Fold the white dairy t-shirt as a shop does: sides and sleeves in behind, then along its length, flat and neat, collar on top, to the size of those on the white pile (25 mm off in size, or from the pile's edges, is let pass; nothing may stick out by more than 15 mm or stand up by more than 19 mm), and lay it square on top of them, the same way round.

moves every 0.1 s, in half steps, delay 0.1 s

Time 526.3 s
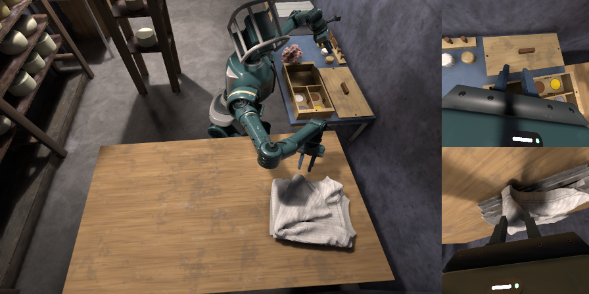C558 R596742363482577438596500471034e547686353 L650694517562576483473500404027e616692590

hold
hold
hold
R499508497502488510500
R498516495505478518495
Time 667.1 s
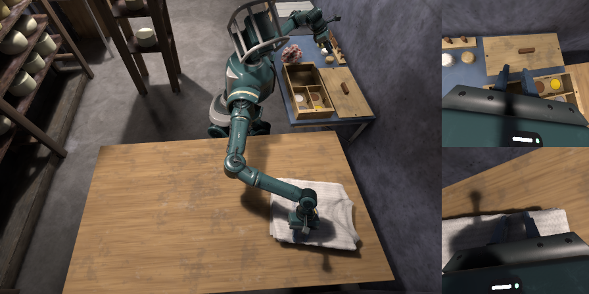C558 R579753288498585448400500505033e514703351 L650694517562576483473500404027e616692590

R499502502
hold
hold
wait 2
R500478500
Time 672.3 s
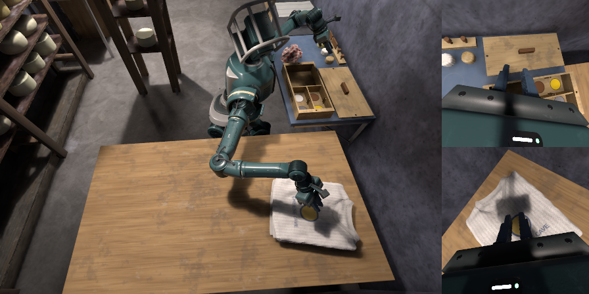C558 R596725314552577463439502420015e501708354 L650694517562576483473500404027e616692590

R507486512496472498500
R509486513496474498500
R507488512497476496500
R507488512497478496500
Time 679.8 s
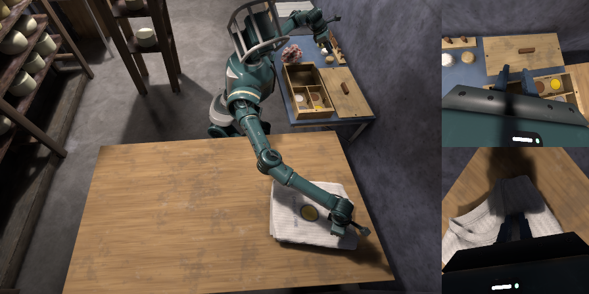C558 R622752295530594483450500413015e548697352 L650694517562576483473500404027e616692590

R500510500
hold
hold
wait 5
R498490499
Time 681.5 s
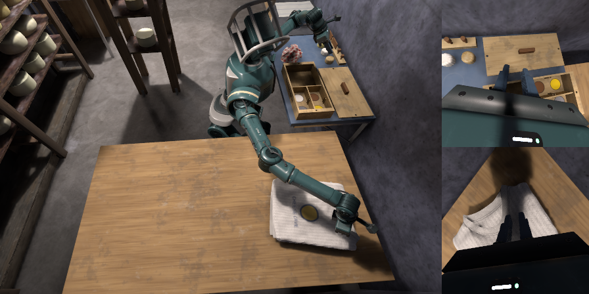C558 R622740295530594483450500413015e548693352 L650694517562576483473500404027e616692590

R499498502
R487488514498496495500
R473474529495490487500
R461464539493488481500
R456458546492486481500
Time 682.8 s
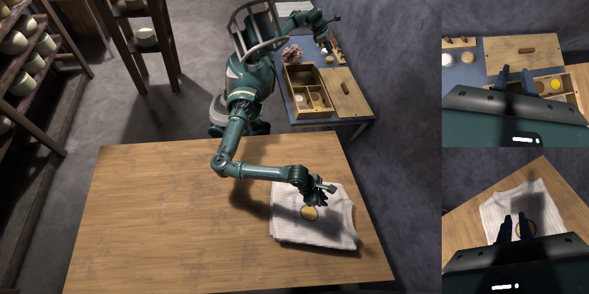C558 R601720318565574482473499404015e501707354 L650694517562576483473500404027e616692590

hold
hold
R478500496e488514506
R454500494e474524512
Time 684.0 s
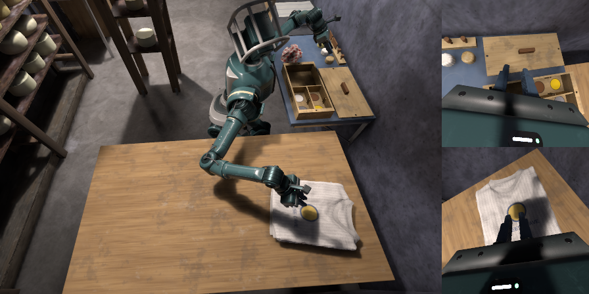C558 R581719318566573483475500403015e490716361 L650694517562576483473500404027e616692590

R496500500
R478502499
R457504497
R441504499e476528522
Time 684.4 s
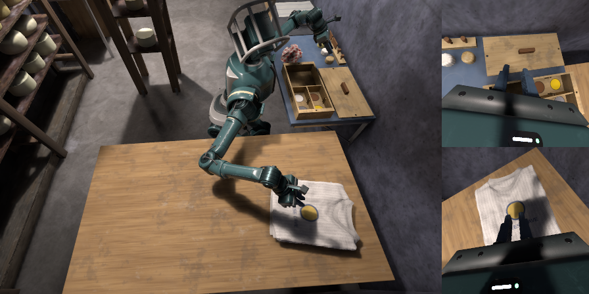C558 R578719317566573483475500403015e489717361 L650694517562576483473500404027e616692590

R435504498
R439504498
R450504498
R471502500
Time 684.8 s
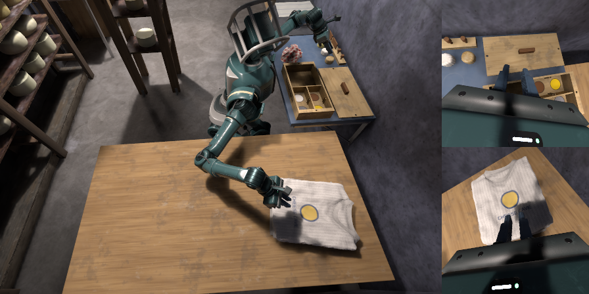C558 R564720317566573483475500403015e483722367 L650694517562576483473500404027e616692590

R491500500
hold
hold
R478502500
R453504502e483520521
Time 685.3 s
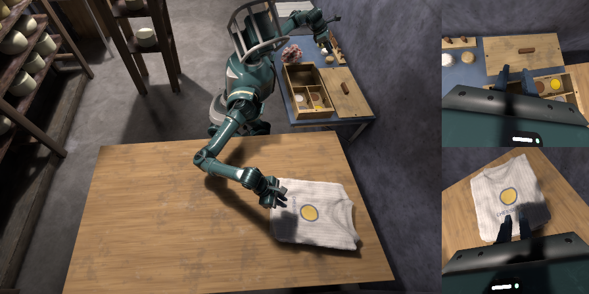C558 R562720317566573483475500403015e482723368 L650694517562576483473500404027e616692590

R435504502e481524526
R432504503e481522526
R435504502500500500500
R446504501
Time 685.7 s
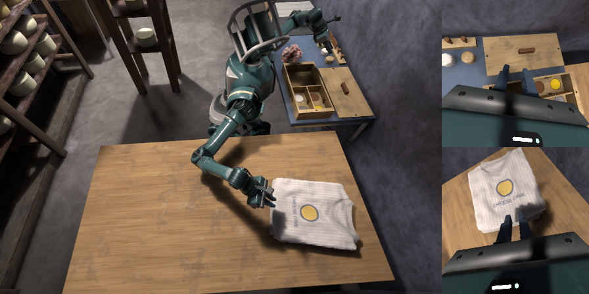C558 R550721318566573483475500403015e478727373 L650694517562576483473500404027e616692590

R469502501
hold
hold
hold
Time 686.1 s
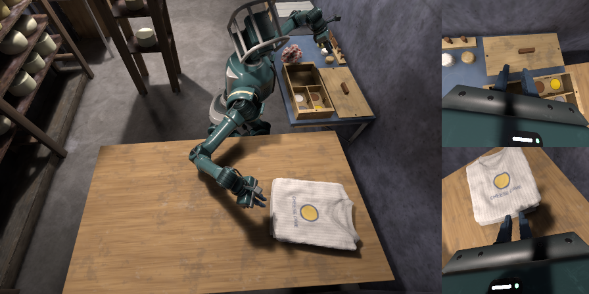C558 R542721318566573483475500403015e475729376 L650694517562576483473500404027e616692590

hold
R500500500500500500540 L500500500500500500540
R500500500500500500540 L500500500500500500540
R500500500500500500540 L500500500500500500540
R500500500500500500540 L500500500500500500540
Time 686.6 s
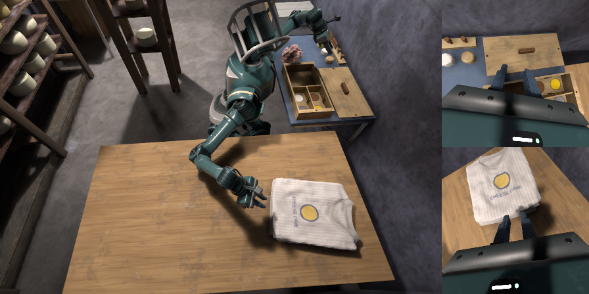C558 R542721318566573483475500403027e475728376 L650694517562576483473500404039e616692590

R500500500500500500540 L500500500500500500540
R500500500500500500540 L500500500500500500540
R500500500500500500540 L500500500500500500540
R500500500500500500540 L500500500500500500535
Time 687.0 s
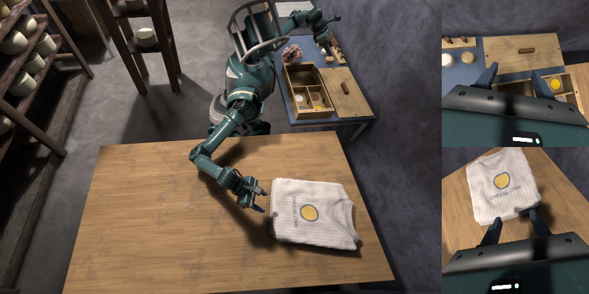C558 R542722318566573483475500403063e475728376 L650694517562576483473500404075e616692590

R500500500500500500538
hold
hold
hold
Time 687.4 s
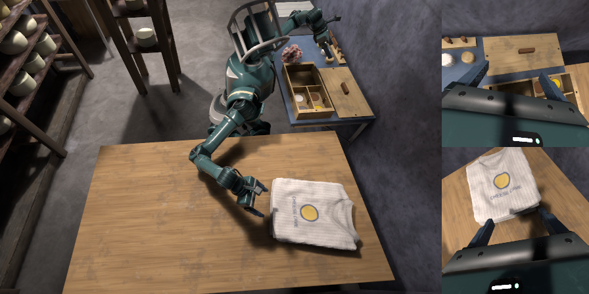C558 R542722318566573483475500403099e475728376 L650694517562576483473500404110e616692590

hold
hold
hold
hold
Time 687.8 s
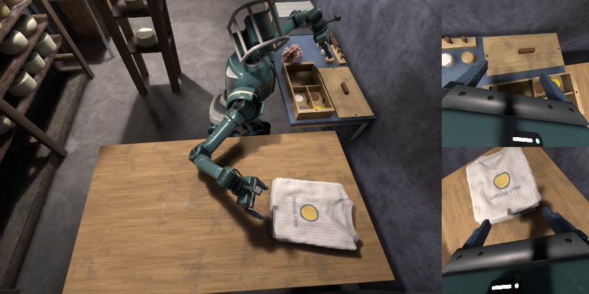C558 R542722318566573483475500403110e475728376 L650694517562576483473500404110e616692590

hold
hold
hold
hold
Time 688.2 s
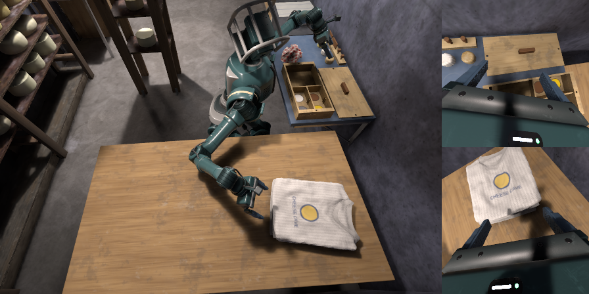C558 R542722318566573483475500403110e475728376 L650694517562576483473500404110e616692590

hold
hold
hold
hold
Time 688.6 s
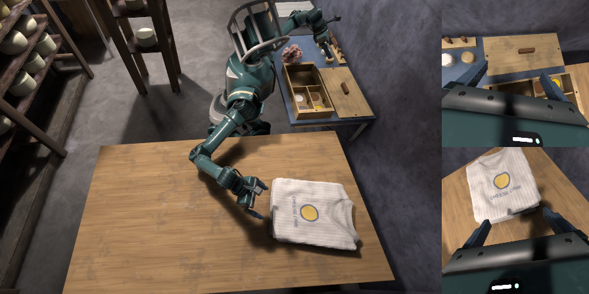C558 R542722318566573483475500403110e475728376 L650694517562576483473500404110e616692590

done
